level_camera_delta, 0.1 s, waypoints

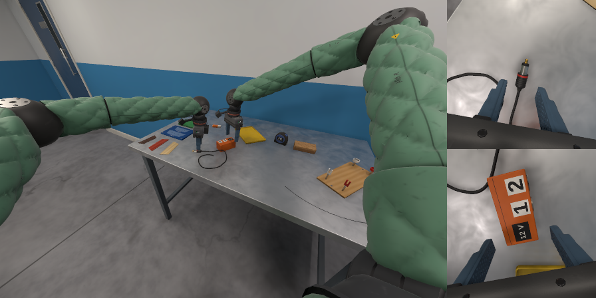R 48 411 733, -4 100 -2, -50 0 87, 80. L -129 426 666, -11 99 0, -1 0 100, 42. Camera 476, 0 56 83, 100 0 0

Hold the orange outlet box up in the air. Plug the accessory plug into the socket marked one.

R501536500499499502500 L500529500500499499500
